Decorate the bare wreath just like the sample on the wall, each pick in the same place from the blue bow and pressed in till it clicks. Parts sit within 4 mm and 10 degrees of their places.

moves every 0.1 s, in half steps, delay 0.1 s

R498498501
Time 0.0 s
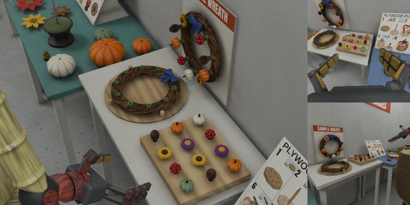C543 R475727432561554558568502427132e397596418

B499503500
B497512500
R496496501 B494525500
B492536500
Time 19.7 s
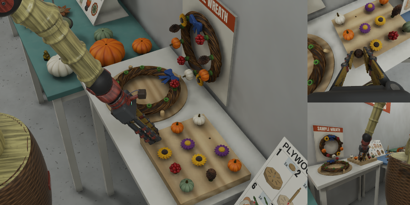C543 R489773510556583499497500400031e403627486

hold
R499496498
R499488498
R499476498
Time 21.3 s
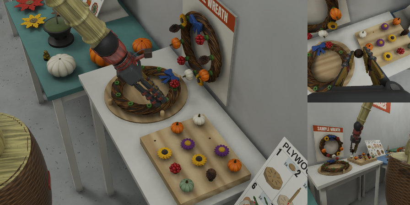C543 R495751535556583505510499400030e405609496

R518494587502484499500
R515502571502486499500
R509518547
R506530530
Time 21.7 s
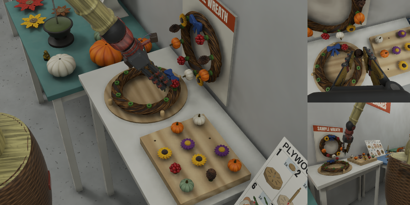C543 R499750553555583511521499402030e411611505

R500532513
R499524503
R497510497
hold
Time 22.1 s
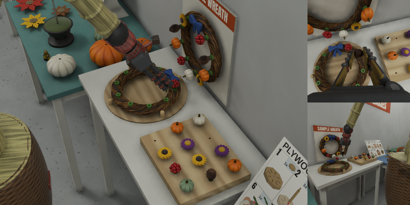C543 R500757558555583512522500402030e413617508

hold
hold
hold
R499498496
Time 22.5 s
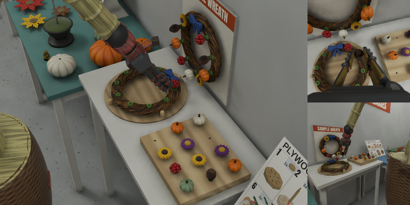C543 R500757558555583512522500402030e413618508

hold
hold
hold
R497506497500498500500
R499516496
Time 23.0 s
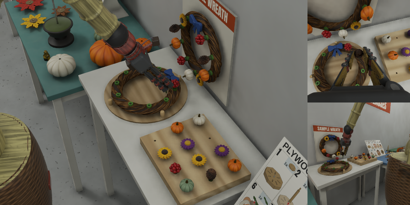C543 R500758558555583512522500402030e413618508

R499526496
R499530496
R496530495
R497524497
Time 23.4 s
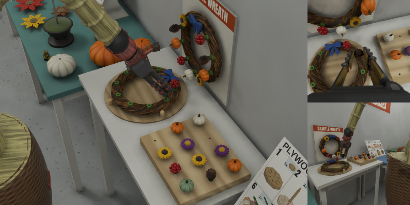C543 R500764558555583513523500403030e414622509

R497520497
R497522497
R499524498
R497522499
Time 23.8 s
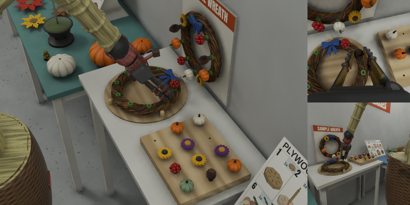C543 R500769557555583513523500403030e415627510

R497520497
R497522497
R497516497
R497506497
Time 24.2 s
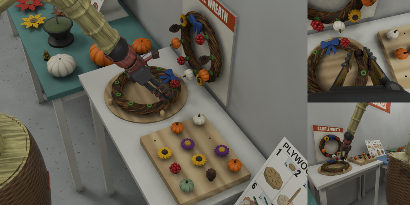C543 R500770558556582513523500403030e415629510

R497496497
R497488497
R497486497
R496486495
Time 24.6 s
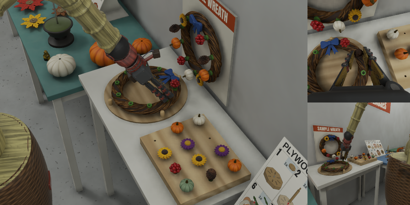C543 R500770558555583513523500403030e415628510

R497490497502500499500
hold
hold
hold
hold
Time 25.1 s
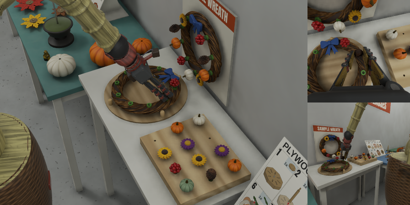C543 R500769558555582513523499403030e415627510

R499500496
R499504496502500499512
R497504497
hold
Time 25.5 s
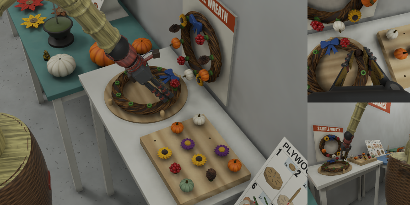C543 R500770557555582513523500403030e415628510

hold
hold
R499496498
hold
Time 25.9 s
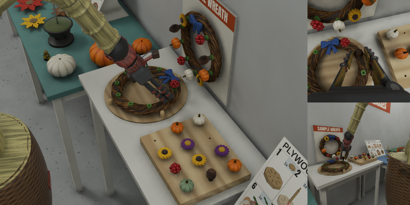C543 R500770558555582513523500403041e415628509

hold
hold
R497486497
R497470497
R500448494
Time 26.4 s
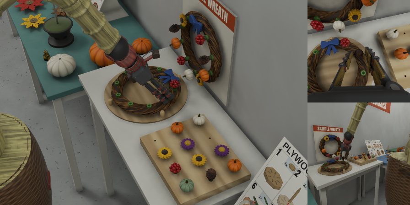C543 R500770557555582513523500403042e415628509

R502434487
R506440473500506500500
R508458455500514500516
R513482432498524501500
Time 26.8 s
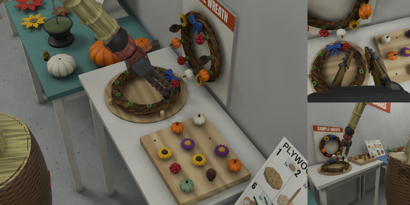C543 R501758555556582513522500402042e412619506

R520498413500530500500
R522510400500534500500
R521510396500534500500
R519510403498532501500
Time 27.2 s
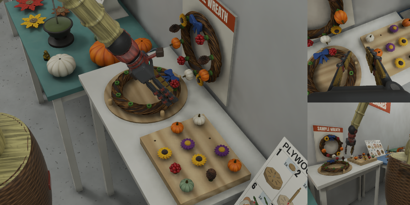C543 R504757541557582504506501400051e414617502

R517510417497528499500
R512508439497520499500
R506502460499514498500
R502498480
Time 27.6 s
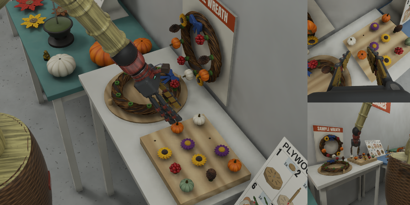C543 R508760522556582491483500401058e417618498

R499496492500502500500
hold
hold
hold
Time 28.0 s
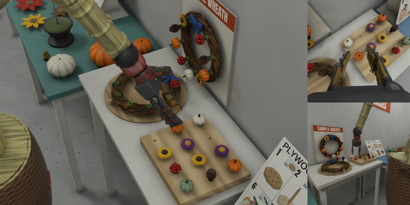C543 R509760519556582489480500402058e418618497

R497498499
hold
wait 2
R497504497
R497514497
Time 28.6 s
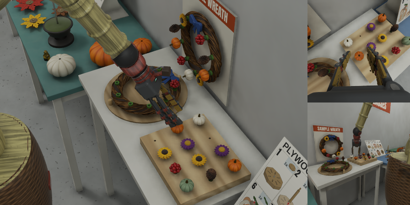C543 R509760520556582489480500402058e418618497

R497530497500502500500
R497540499
R496548499
R497542499
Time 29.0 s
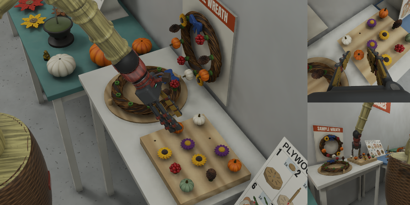C543 R508766519555582488479500402058e420623499

R497532497
R497518497
R497506497
hold
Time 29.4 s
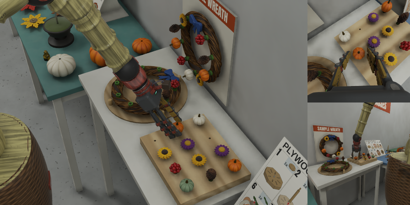C543 R508774520556582488479500402058e422629500

hold
R499498498500500500460
R499498498500500500460
R499498498500500500460
hold
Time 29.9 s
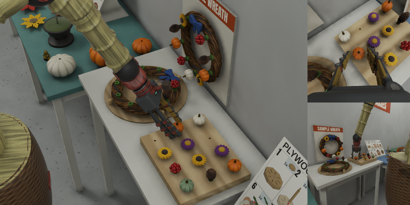C543 R508775520556582488479500402058e422629500

hold
R497496497500500500460
R497496497500500500460
R497496499500500500490
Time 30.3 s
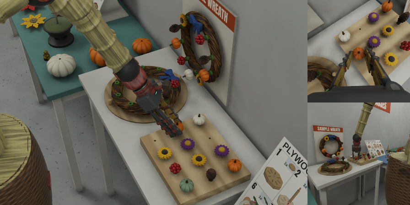C543 R508775520556582488479500402042e422629500

R499496498500500500490
R499496498502500499490
hold
R497486497
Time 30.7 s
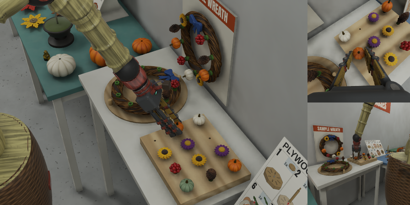C543 R508774520555582488479500402041e422629500

R497472499
R499456498
R499446498
R498430501
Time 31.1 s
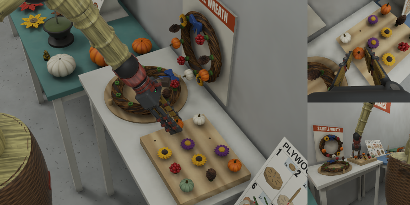C543 R508770520556582489479501402041e420625499

R493418504498498501500
R485426518498494501500
R473448532500486500500
R455470555500476500500
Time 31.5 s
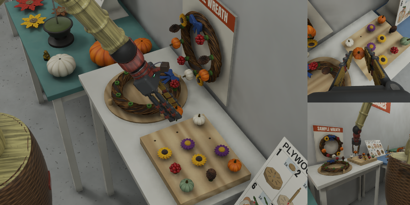C543 R507755521556582490481500402041e415614497

R438482573500466500500
R428490583500462500500
R429492585501462502500
R441496570501464502500
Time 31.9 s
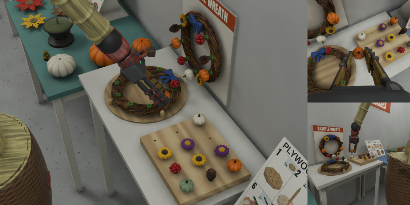C543 R496751536558582501503499400041e406611498

R456502550503468501500
R469520533503480501500
R478532522
R485536513
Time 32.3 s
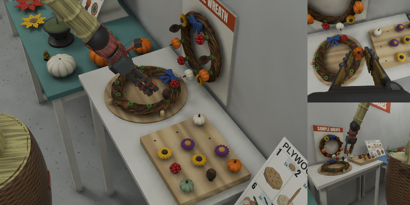C543 R486752548556582513523500403041e401612499

R493526504
R497512499
hold
R499496496
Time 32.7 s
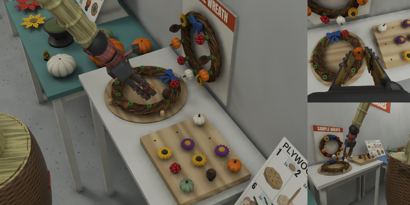C543 R484759550555582513524500403041e402616501

hold
hold
hold
hold
hold
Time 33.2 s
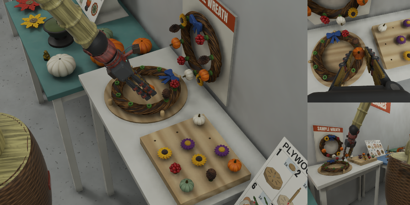C543 R484759550555582513524500403041e402617501

R497504497
R497514497497500499500
R495526497
R497530499497500499500
R497528497
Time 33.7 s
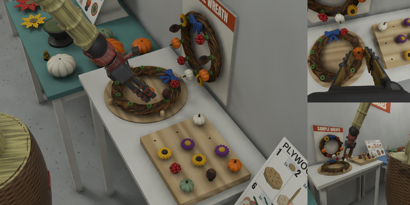C543 R484762550556582512524498403041e402619502

R497524497
R497522497
R497522497
R497522497
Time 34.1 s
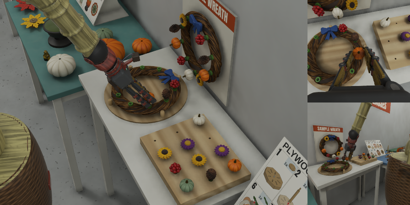C543 R484768550556582512524498403041e404624503

R497522499
R499518498
R497520497
R497512497
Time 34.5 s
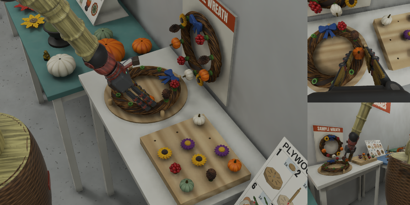C543 R484772550557581512524498403041e404628504

R497502497
R497492497
R497482497
R497480499
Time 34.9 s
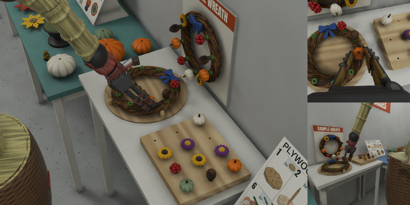C543 R484772550556582512524498403041e404627504

R497486497
hold
hold
hold
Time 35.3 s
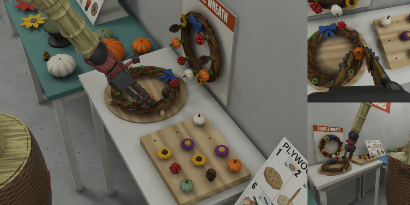C543 R484770550556582511524497403041e404625504

hold
R499502498
R499510498503500501512
hold
hold
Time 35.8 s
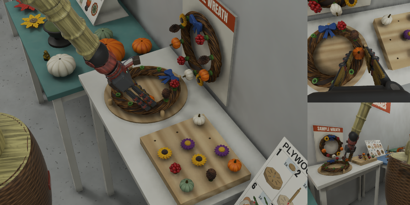C543 R484771550555583512524498403041e404626504

R497498497
hold
hold
R499496498
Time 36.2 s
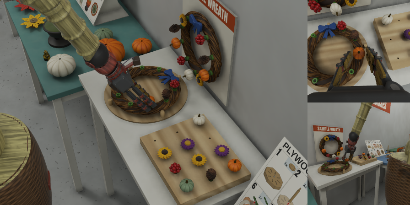C543 R484772550555583512524498403053e404626504

R499484498
R499468496
R500440494
R501424485
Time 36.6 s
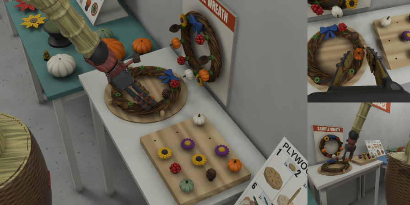C543 R484768550555583512524498403053e404624503

R508430466500506500500
R514452441500514500510
R520480413501522502500
R522500396501526502500
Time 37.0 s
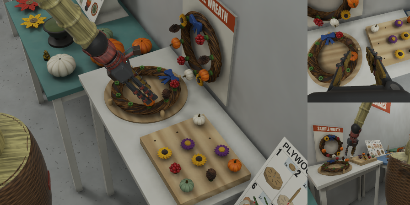C543 R485756543556582510520498402053e401614498

R524508387500526500500
R524508387500526500500
R524508387500526500500
R524510387500526500500
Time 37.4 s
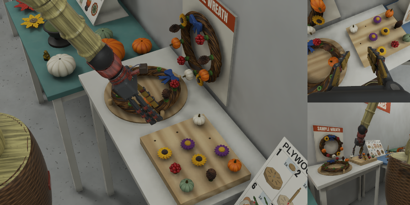C543 R491758519556583500500500400063e402614490

R524508393500526500500
R521506403500524500500
R514504428500518500500
R508502455500510500500
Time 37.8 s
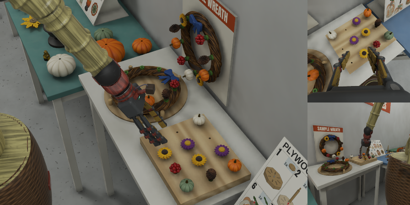C543 R495760500554583492485501401063e405615483

R501500479
R499498492498502501500
hold
hold
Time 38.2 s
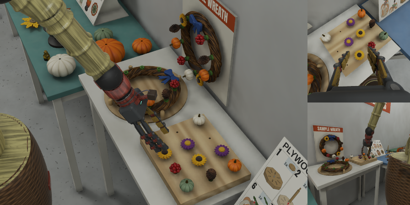C543 R497760494554584490480500402063e406615481

hold
hold
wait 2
R499504496
R499514496
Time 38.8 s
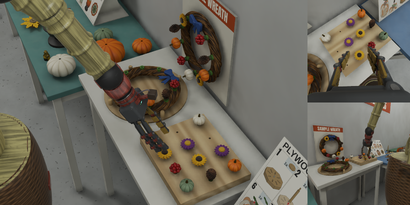C543 R497760494554584489480500402063e407615482

R498532494
R498544494499500498500
R499546496
R499542498e521536506
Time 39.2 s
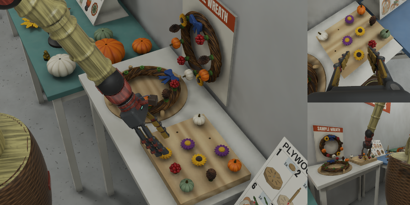C543 R497767493554584489480500402063e408620482

R497532497
R497522497
hold
hold
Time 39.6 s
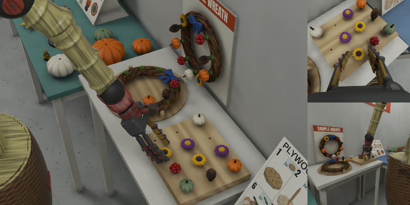C543 R497774493554583489480500402063e411626483

hold
R497498499502500499460
R499498498502500499460
R499498496500502500460
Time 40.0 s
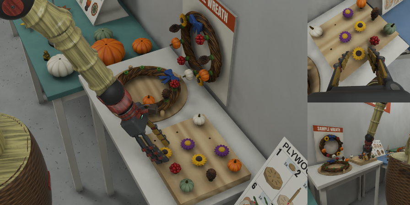C543 R497775493554583489480500402063e411627483

hold
R497498499500500500460
R497498499500500500460
R497496497500500500460
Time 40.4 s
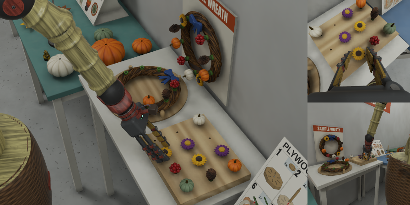C543 R497775493554583489479500402046e411627483

R499496498500500500490
R499496498500500500490
R499498498500500500490
R497496497
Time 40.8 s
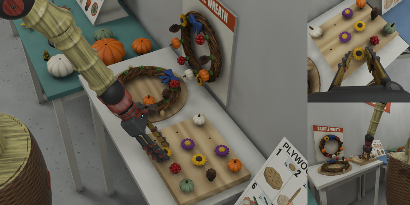C543 R497775493554583488479500402045e411627483

R497488497
R499476498
R499462498
R499450498
